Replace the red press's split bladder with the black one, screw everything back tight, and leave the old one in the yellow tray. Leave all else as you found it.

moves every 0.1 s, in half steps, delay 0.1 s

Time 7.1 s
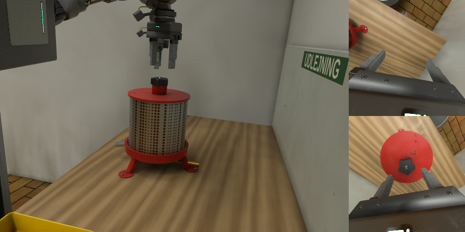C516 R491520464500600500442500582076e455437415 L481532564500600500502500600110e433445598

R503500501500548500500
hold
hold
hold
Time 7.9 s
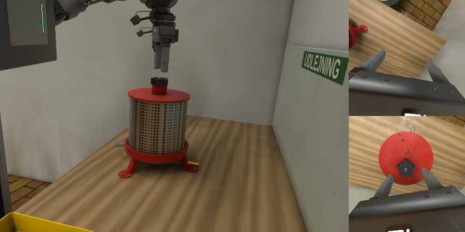C516 R490525464500600500479500598076e458443411 L481532564500600500502500600110e433445598

R497544497500520500500e513530496
R498530501e508520499
R501514502
R500506500500500500500
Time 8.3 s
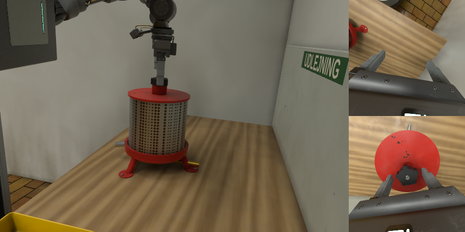C516 R489533463500600500491500600076e460448411 L481532564500600500502500600110e433445598

hold
hold
R498498501500500500460
R498498501500500500460
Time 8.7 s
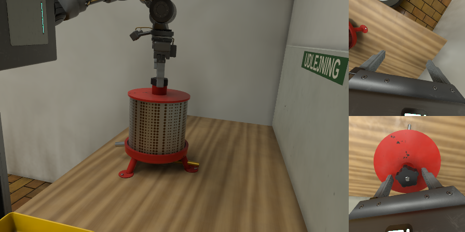C516 R489534463500600500491500600076e460448411 L481532564500600500502500600110e433445598

R500500500500500500460
R500500500500500500460
R499500498500500500460
R499500498500500500490
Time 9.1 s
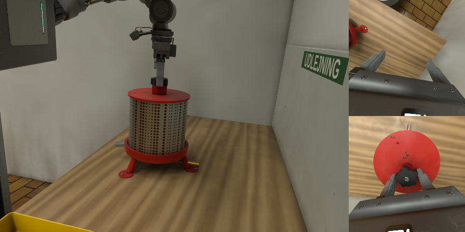C516 R489533463500600500491500600054e460448411 L481532564500600500502500600110e433445598

R501500497500492500490
R501500497500456500490
R501500497500414500500
R500498500500394500500
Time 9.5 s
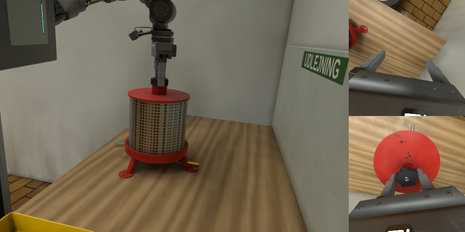C516 R489533463500600500461500592054e460446411 L481532564500600500502500600110e433445598

R500498500500388500500e487470511
R500498500500388500500
R500498500500390500500
R500498500500390500500e485472511
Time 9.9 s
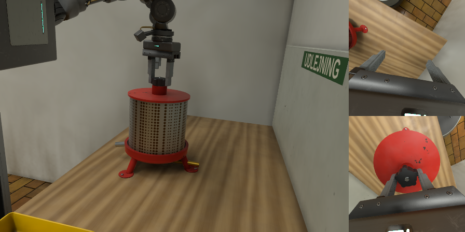C516 R490533463499600500407499536054e457441413 L481532564500600500502500600110e433445598

R500498500500388500500
R498496501500388500500
R498496501500388500500
R498496501500388500500e490484508
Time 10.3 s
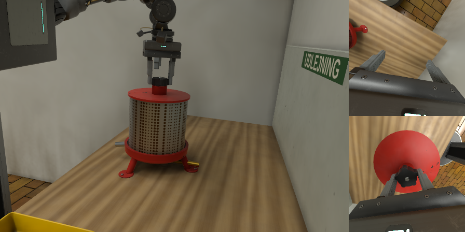C516 R490533463499600500410499456054e454436417 L481532564500600500502500600110e433445598

R498496501500390500500e498498501
R497496499502390499500
R497496499502388499500e497494499
R497496499502388499500e501500496
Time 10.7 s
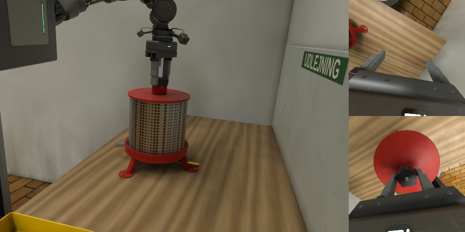C516 R490533463499600499470499404054e454435418 L481532564500600500502500600110e433445598

R497494499502390499500e501500496
R497494499502388499500e499496496
R497494499502388499500e502500493
R497494497502390499500
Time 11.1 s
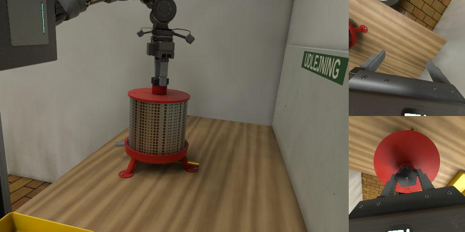C516 R490533463500600499549499413054e454435418 L481532564500600500502500600110e433445598

R497494497502390499500e498494494
R497494497502388499500e502498493
R497494497502388499500e502500493
R497492497502388499500e500498494
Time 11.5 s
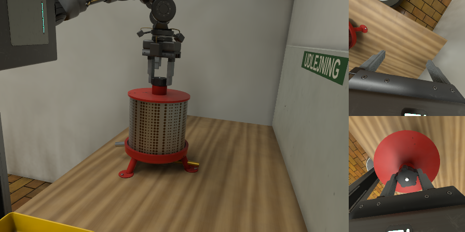C516 R490533464500600499597499476054e454435418 L481532564500600500502500600110e433445598

R499492496500390500500e500498494
R499492496500390500500e500498494
R499492496500398500500e500498494
R499492496500434500500
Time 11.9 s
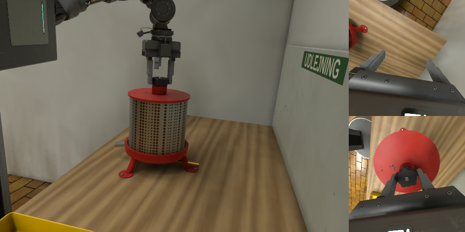C516 R490533464501600500585500552054e454435417 L481532564500600500502500600110e433445598

R499492496500476500500
hold
R499492496500500500500
hold
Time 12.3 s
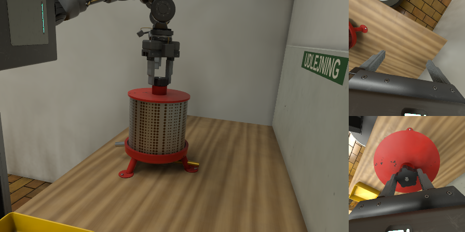C516 R489533464501600500579500562054e454435417 L481532564500600500502500600110e433445598

R499492496500502500515
hold
hold
hold
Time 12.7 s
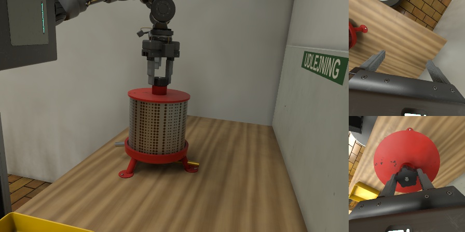C516 R490532463501600500579500562068e453434417 L481532564500600500502500600110e433445598

R499498498
hold
R500502500501508502500
R500500500501546502500
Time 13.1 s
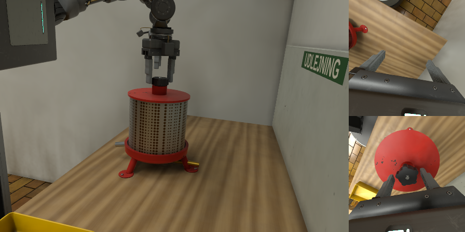C516 R489532463500600500579500561069e453434417 L481532564500600500502500600110e433445598

R500500500500588500500
R500500500500610500500
R500500500500614500500
R500500500500614500500
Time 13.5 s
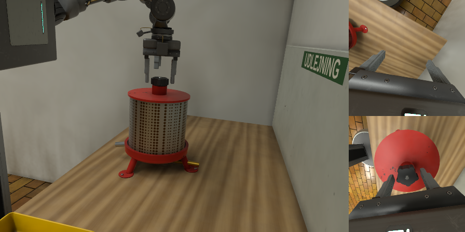C516 R489532463500600500600500491069e456439414 L481532564500600500502500600110e433445598

R500502500500614500500
R500502500500614500500
R499500498500614500500
R499500498500614500500e505512496
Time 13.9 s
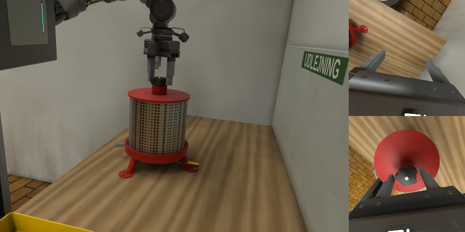C516 R490532463500600500560500420069e459445411 L481532564500600500502500600110e433445598

R500500500500614500500e501504502
R498500501498614501500e497496505
R498500501500616500500e501500502
R500500500500616500500e500498500
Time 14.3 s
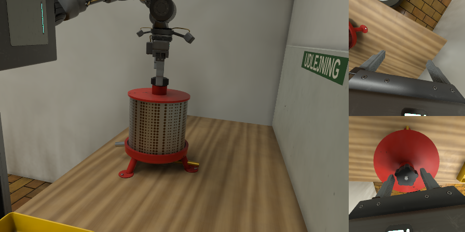C516 R489533463500600500492500400069e459446412 L481531564500600500502500600110e433445598

R500500500500614500500e498498501
R500500500500616500500e500500500
R500500500500616500500e500500500
R500500500501614502500e501504497
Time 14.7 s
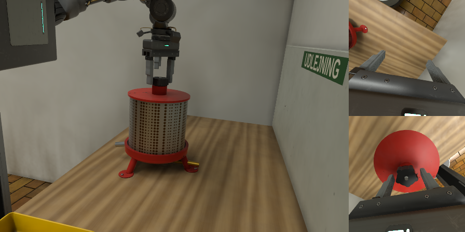C516 R489533463500600500420500440069e459446412 L481532564500600500502500600110e433445598

R499500498500614500500e500502500
R499500498500614500500e501502497
R500500500500614500500e500500500
R500502500500614500500e498496501
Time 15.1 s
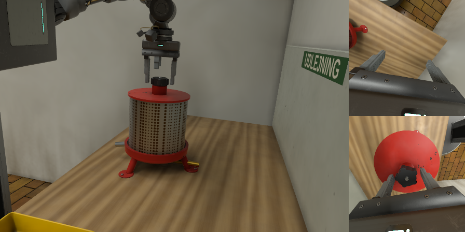C516 R489533463500600500404500529069e460446411 L481532564500600500502500600110e433445598

R500502500500614500500e500502500
R500500500500614500500e501504497
R500500500501608502500e502504499
R500500500500570500500
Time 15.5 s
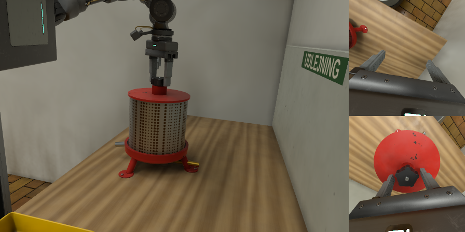C516 R490533463500600500456500590069e460446412 L481532564500600500502500600110e433445598

R497500499500526500500
hold
hold
R500500500500500500460
R500500500500500500460
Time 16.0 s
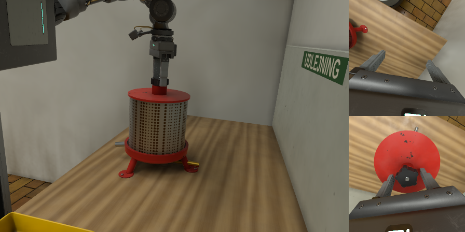C516 R489533463500600500466500594069e460447411 L481532564500600500502500600110e433445598

R500500500500500500460
R500500500500500500460
R500500500500500500490
R500500500500500500490
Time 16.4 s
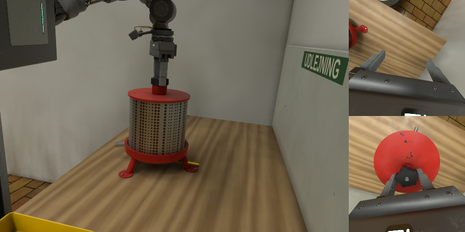C516 R489533463500600500466500594054e460447411 L481532564500600500502500600110e433445598

R500500500500492500490
R500498500500454500500
R500498500500412500500
R500498500500390500500e488472508
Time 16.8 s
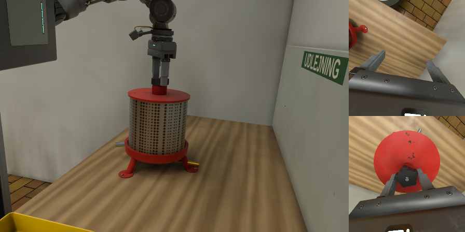C516 R489533463500600500438500579054e459445412 L481532564500600500502500600110e433445598

R500498500500384500500
R500498500500384500500
R500498500500386500500e483470512
R498496501500386500500
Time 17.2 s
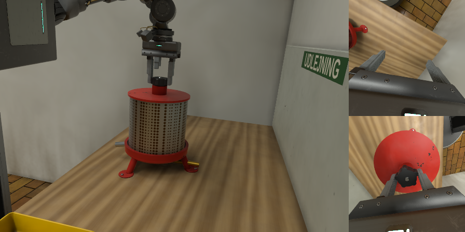C516 R490533463500600500400500507054e456439415 L481532564500600500502500600110e433445598

R498496501500384500500
R498496501500386500500
R498496501500386500500e490484508
R497496499500386500500e497496499
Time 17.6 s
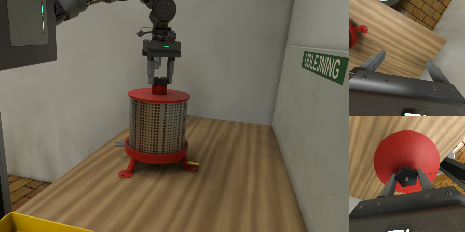C516 R490533463500600500429499430054e454435417 L481532564500600500502500600110e433445598

R497496499500386500500e501500496
R497496499500386500500
R496494499500386500500e497496499
R497494499500386500500e502502493
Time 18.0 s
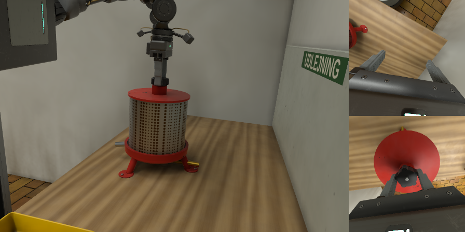C516 R490533463500600499505499400054e453435418 L481532564500600500502500600110e433445598

R497494499500386500500
R497494497500386500500e497494499
R497494497500386500500e502500493
R497494497500386500500e502500493
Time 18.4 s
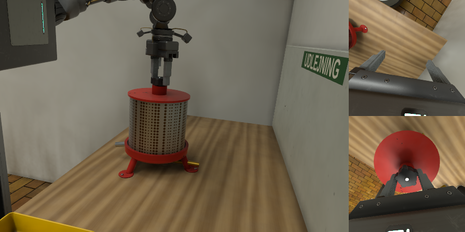C516 R490533464500600500577499436054e454435417 L481532564500600500502500600110e433445598

R497492497500386500500e499498496
R497492497500386500500e497496497
R499492496500386500500e497494497
R499492496500384500500e497494499
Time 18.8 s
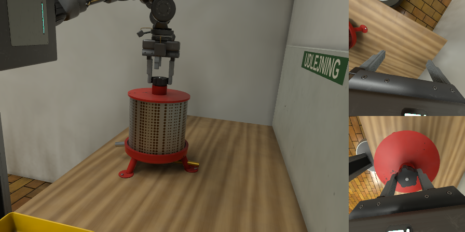C516 R490533464500600500599500514054e453435417 L481532564500600500502500600110e433445598

R499492496500394500500e497494499
R499492496500434500500e497496499
R499492496500474500500
hold
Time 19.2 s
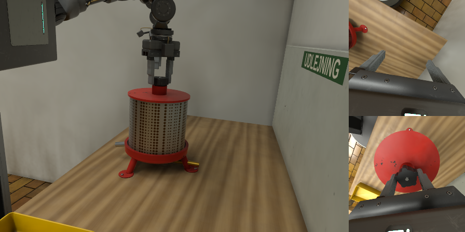C516 R489533464500600500579500561054e453434417 L481532564500600500502500600110e433445598

hold
R499492496500502500515
hold
hold
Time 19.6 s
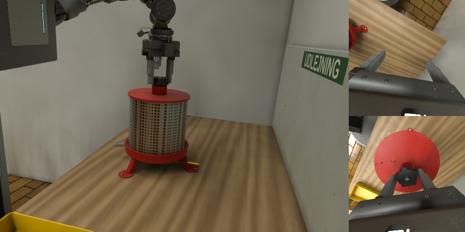C516 R489532463500600500579500561069e453434417 L481532564500600500502500600110e433445598

hold
R503502501500508500500
R503502501500546500500
R500500500500588500500
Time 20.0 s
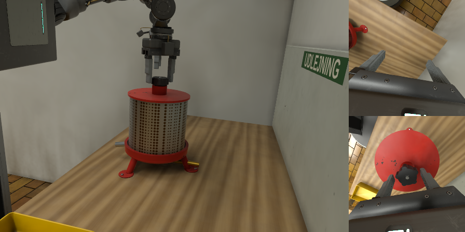C516 R490532463500600500582500557069e453434417 L481532564500600500502500600110e433445598

R499500498500610500500
R499500498500614500500
R500500500500616500500
R500500500500616500500
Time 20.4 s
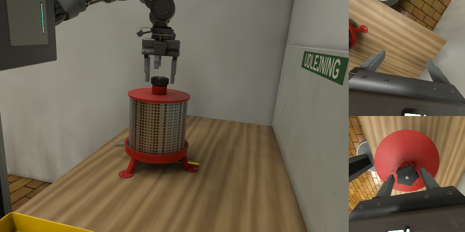C516 R490532463500600500596500471069e457440413 L481532564500600500502500600110e433445598

R500500500500614500500
R499502498500614500500
R497502499500614500500e509518495
R500500500500614500500e502504499
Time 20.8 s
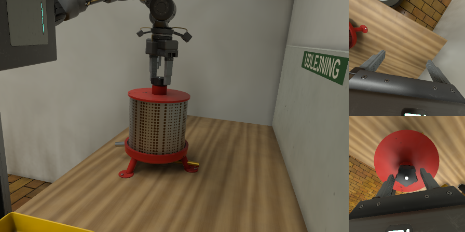C516 R489532463500600500542500409069e459446411 L481532564500600500502500600110e433445598

R500500500500614500500e499498503
R500500500500614500500e500500500
R500500500500616500500e498496501
R500500500500616500500e500500500
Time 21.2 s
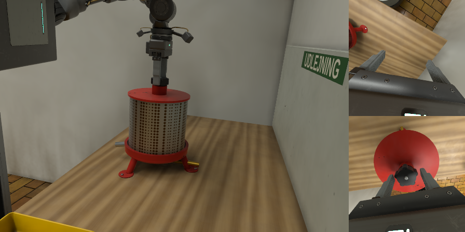C516 R490532463500600500471500404069e459445412 L481532564500600500502500600110e433445598

R498500501500614500500e500502500
R500500500500614500500e500500500
R500500500500616500500e500500500
R500500500501614502500e501502497
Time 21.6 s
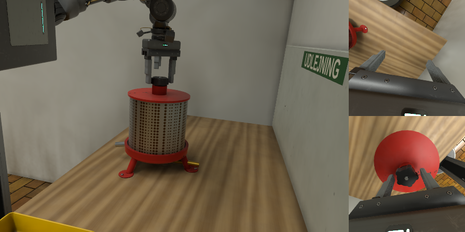C516 R490532463500600500405500468069e459445412 L481532564500600500502500600110e433445598

R499502498501614502500e501504497
R499500498500616500500e499500498
R500500500500614500500e500500500
R500500500500614500500e500498500
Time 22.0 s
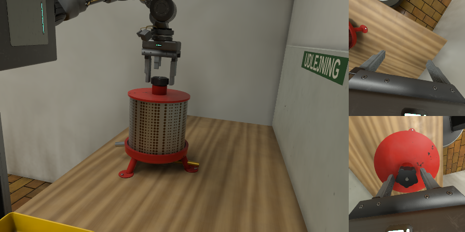C516 R490533463500600500412500548069e459446411 L481532564500600500502500600110e433445598

R498500501500614500500
R498500501500608500500e501504497
R500500500500570500500
R499500498
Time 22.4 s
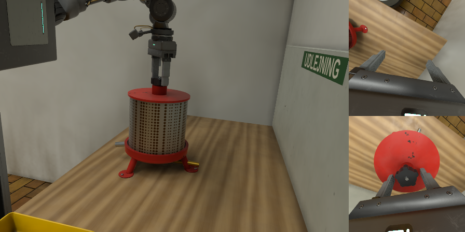C516 R489533463500600500465500594069e460446411 L481532564500600500502500600110e433445598

hold
hold
R500500500500500500460
R500500500500500500460
R500500500500500500460
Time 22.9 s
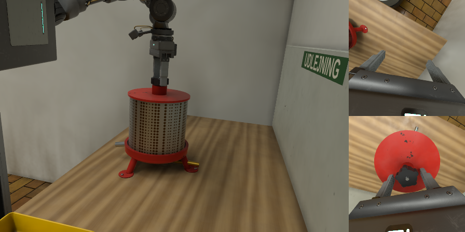C516 R490533463500600500466500594063e460447411 L481532564500600500502500600110e433445598

R500500500500500500460
R499500498500500500490
R499500498500500500490
R499500498500492500490
R499500498500454500500e493484504
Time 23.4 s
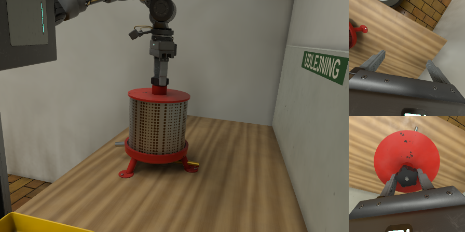C516 R489533463500600500466500594054e460447411 L481532564500600500502500600110e433445598

R500498500500412500500
R500498500500388500500
R500498500500384500500e487472511
R500498500500384500500
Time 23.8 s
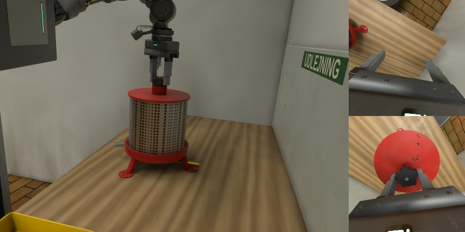C516 R490533463500600500417500556054e457441413 L481532564500600500502500600110e433445598

R498498501500386500500
R498498501500386500500e484472514
R497496499500384500500
R497496499500384500500
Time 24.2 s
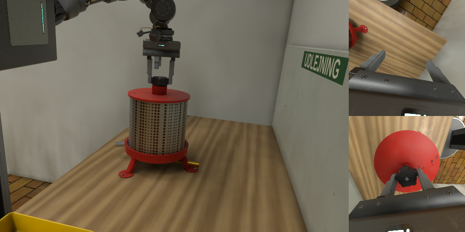C516 R490533463500600500403500475054e454436416 L481532564500600500502500600110e433445598

R497496499500386500500e493490504
R497496499500386500500e500498500
R497496499500386500500e503502497
R497496499500388500500
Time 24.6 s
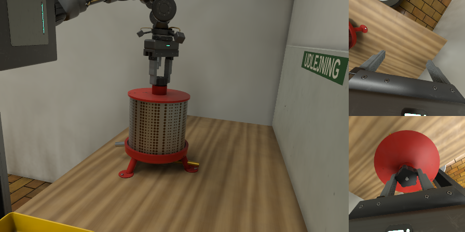C516 R490533463500600500454500411054e454435417 L481532564500600500502500600110e433445598

R497494499500384500500e497496499
R497494499500386500500e500502494
R497494499500386500500
R497494497500386500500e497494499
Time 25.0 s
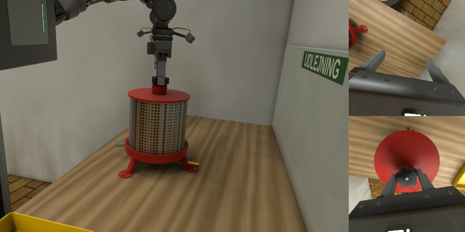C516 R490533463500600499525500403054e454435417 L481532564500600500502500600110e433445598

R497494497500384500500e502500493
R497494497500384500500e502502493
R497494497500386500500
R499492496500386500500e497494499
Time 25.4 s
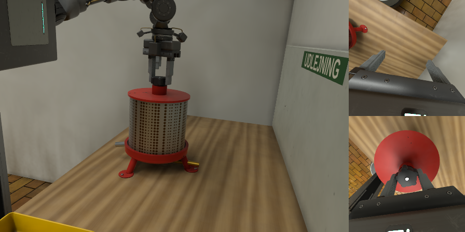C516 R490533463500600500589500454054e454435417 L481532564500600500502500600110e433445598

R499492496500386500500e502500493
R499492496500388500500e499496496
R499492496500394500500e499496496
R499492496500434500500e500500494
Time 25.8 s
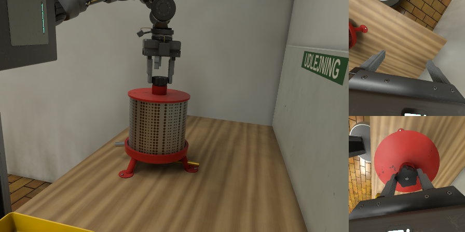C516 R490533463500600500590500544054e453434417 L481532564500600500502500600110e433445598

R499492498500474500500
hold
hold
R499492498500502500515
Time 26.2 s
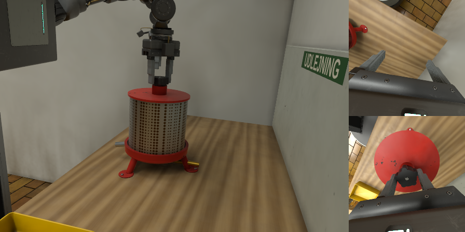C516 R490533463500600500579500562054e453435417 L481532564500600500502500600110e433445598

hold
hold
hold
R499502498500508500500
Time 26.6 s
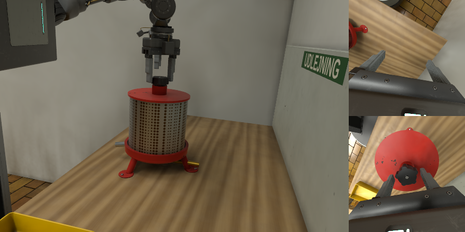C516 R489531463500600500579500561069e453434417 L481531564500600500502500600110e433445598

R500502500500546500500
R500502500501588502500
R500500500500610500500
R500502500500614500500
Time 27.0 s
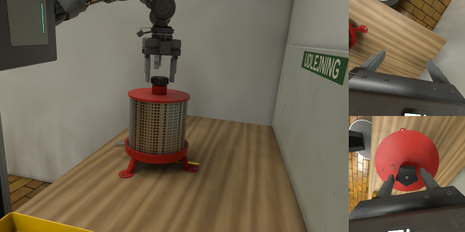C516 R490532463500600500599500512069e455438415 L481532564500600500502500600110e433445598

R497500499500614500500
R499500498500616500500
R500500500500616500500
R500502500500616500500
